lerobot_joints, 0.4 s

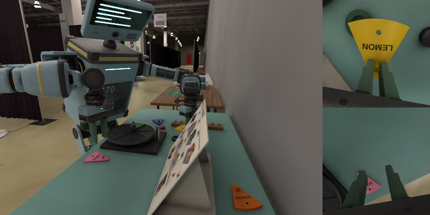R joints 111 68 -90 126 -91 89 53, 392 -307 168, 0 0 -100, 9 -100 0, 32. L joints 99 34 -87 95 78 -86 45, 512 159 80, 1 -1 -100, 27 96 0, 11. Torso joints 445. Base. Camera 915 -635 433, -58 77 -27, 80 60 0
{"right_j1.pos": 111.5, "right_j2.pos": 68.4, "right_j3.pos": -90.2, "right_j4.pos": 126.1, "right_j5.pos": -90.8, "right_j6.pos": 89.3, "right_j7.pos": 52.8, "right_grip.pos": 30, "left_j1.pos": 98.7, "left_j2.pos": 34.1, "left_j3.pos": -87.3, "left_j4.pos": 95.1, "left_j5.pos": 78.2, "left_j6.pos": -85.5, "left_j7.pos": 45.2, "left_grip.pos": 10, "t1.pos": 444.7, "forward.pos": 0.0, "left.pos": 0.0, "turn_left.pos": 0.0}

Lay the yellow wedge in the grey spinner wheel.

{"right_j1.pos": 111.3, "right_j2.pos": 68.4, "right_j3.pos": -90.4, "right_j4.pos": 126.0, "right_j5.pos": -91.0, "right_j6.pos": 89.2, "right_j7.pos": 52.7, "right_grip.pos": 30, "left_j1.pos": 101.7, "left_j2.pos": 34.1, "left_j3.pos": -89.2, "left_j4.pos": 107.0, "left_j5.pos": 79.8, "left_j6.pos": -86.9, "left_j7.pos": 17.0, "left_grip.pos": 0, "t1.pos": 445.3, "forward.pos": 0.0, "left.pos": 0.0, "turn_left.pos": 0.0}
